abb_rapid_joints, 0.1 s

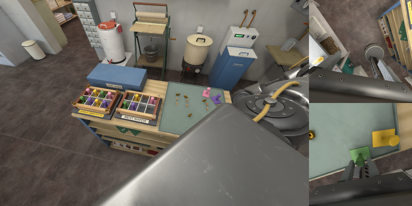R joints 68 98 -129 127 -33 -29 -22, 137 -508 936, 0 0 -100, -83 -56 0, 37. L joints -15 134 20 108 -74 39 127, 414 481 1359, 0 0 -100, 0 -100 0, 110. Torso joints 918. Base. Head -36 53. Camera 110 -44 1606, 49 -36 -80, -59 -81 0
T_ROB_R: MoveAbsJ [67.6,98.2,-129.4,127.4,-33.0,-29.2,-22.1], vmax, fine, tool0;
T_ROB_R: g_MoveTo 36.7;
T_ROB_L: MoveAbsJ [-15.0,133.7,20.0,107.8,-74.3,39.4,127.3], vmax, fine, tool0;
T_ROB_L: g_MoveTo 110.0;
Set_torso [918.0];
Set_base [0.0,0.0,0.0];
Set_head [-36.1,52.8];

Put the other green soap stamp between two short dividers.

T_ROB_R: MoveAbsJ [67.6,98.2,-129.4,127.5,-32.9,-29.3,-22.0], vmax, fine, tool0;
T_ROB_R: g_MoveTo 18.7;
